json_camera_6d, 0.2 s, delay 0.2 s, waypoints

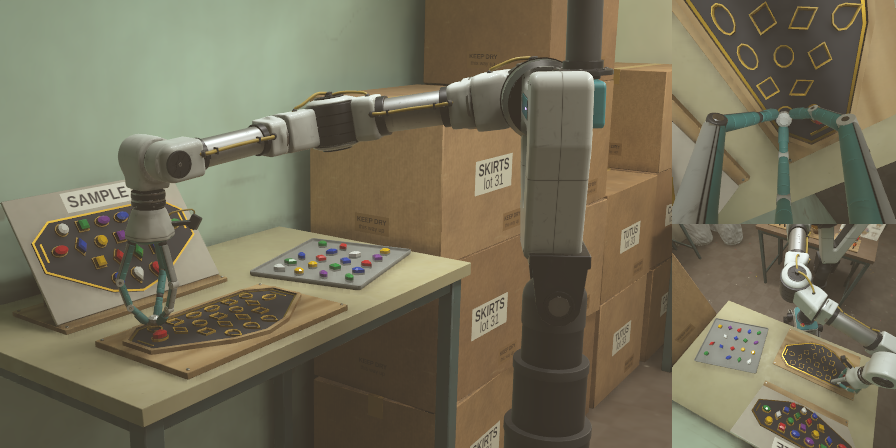R -328 168 1578, 0 97 23, -15 23 -96, 17, tips 0 -15 199, 13 7 199, -13 7 199. Base. Camera 569, 0 -97 -23
{"arm": {"position": [-0.328, 0.168, 1.578], "rotation": [0.989, 0.036, -0.144, -0.148, 0.226, -0.963], "gripper": 0.017, "thumb": [0.000, -0.015, 0.199], "index": [0.013, 0.007, 0.199], "middle": [-0.013, 0.007, 0.199]}, "base": [0.000, 0.000, 0.000]}

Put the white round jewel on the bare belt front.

{"arm": {"position": [-0.326, 0.180, 1.581], "rotation": [0.993, 0.029, -0.114, -0.117, 0.233, -0.965], "gripper": 0.003, "thumb": [0.000, -0.008, 0.197], "index": [0.004, 0.002, 0.196], "middle": [-0.005, 0.001, 0.196]}, "base": [0.000, 0.000, 0.000]}
